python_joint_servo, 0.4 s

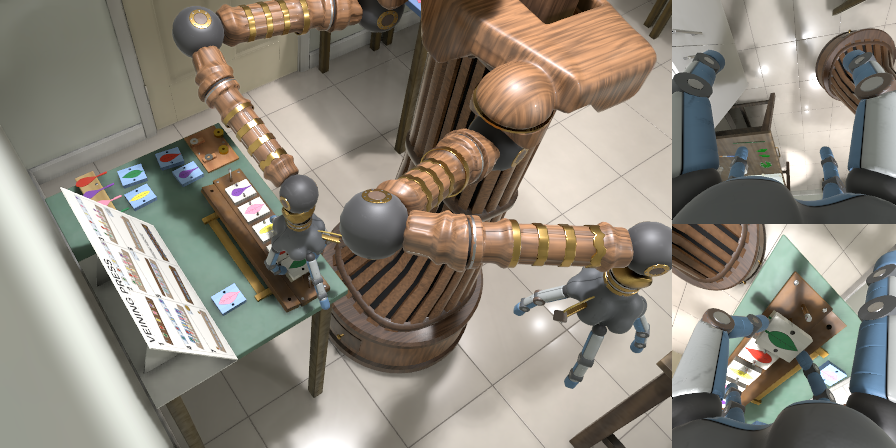R joints 8 98 -110 113 90 -69 103, 480 119 71, 0 0 -100, 100 1 0, 65, tips 0 -43 179, 137 0 165, 0 42 179, -137 0 165. L joints 14 107 71 132 -115 -92 -17, 148 627 345, 0 0 -100, 68 -74 0, 195, tips 0 110 179, 110 0 179, 0 -110 179, -110 0 179. Torso joints 277. Camera 831 803 1383, -31 -47 -83, -88 48 6
right.servo_j([0.144, 1.717, -1.915, 1.977, 1.569, -1.200, 1.793])
right.gripper.move(0.065)
right.move_thumb(0.000, -0.043, 0.179)
right.move_index(0.137, 0.000, 0.165)
right.move_middle(0.000, 0.042, 0.179)
right.move_ring(-0.137, 0.000, 0.165)
left.servo_j([0.251, 1.875, 1.244, 2.307, -2.009, -1.599, -0.298])
left.gripper.move(0.195)
left.move_thumb(0.000, 0.110, 0.179)
left.move_index(0.110, 0.000, 0.179)
left.move_middle(0.000, -0.110, 0.179)
left.move_ring(-0.110, 0.000, 0.179)
torso.move(0.277)

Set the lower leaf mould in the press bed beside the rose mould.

right.servo_j([0.144, 1.708, -1.918, 1.975, 1.566, -1.197, 1.819])
right.gripper.move(0.050)
right.move_thumb(0.000, -0.040, 0.178)
right.move_index(0.141, 0.000, 0.162)
right.move_middle(0.000, 0.038, 0.177)
right.move_ring(-0.141, 0.000, 0.162)
left.servo_j([0.252, 1.875, 1.246, 2.307, -2.008, -1.598, -0.298])
